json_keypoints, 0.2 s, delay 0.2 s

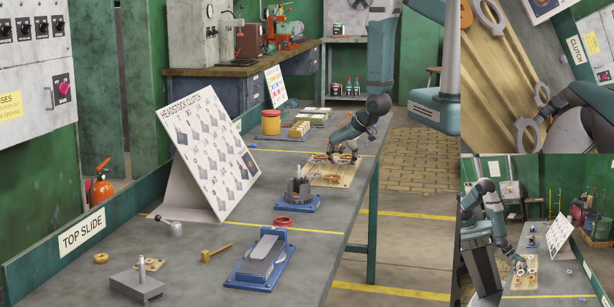R 427 277 19, 33 -16 -93, 44 90 0, 32, tips 15 13 125, 15 76 126, 6 44 74. Base. Camera -1414 890 543, 96 -13 -25, -14 -99 -2
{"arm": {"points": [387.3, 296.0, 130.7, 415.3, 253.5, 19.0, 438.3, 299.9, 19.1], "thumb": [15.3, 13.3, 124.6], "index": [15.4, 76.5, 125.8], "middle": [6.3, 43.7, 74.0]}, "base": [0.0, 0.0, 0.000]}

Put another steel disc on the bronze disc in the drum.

{"arm": {"points": [387.2, 296.9, 131.6, 414.5, 262.2, 18.6, 431.6, 294.0, 18.7], "thumb": [15.3, 17.4, 124.2], "index": [15.4, 72.0, 124.8], "middle": [6.3, 43.8, 70.0]}, "base": [-0.1, 0.0, 0.000]}
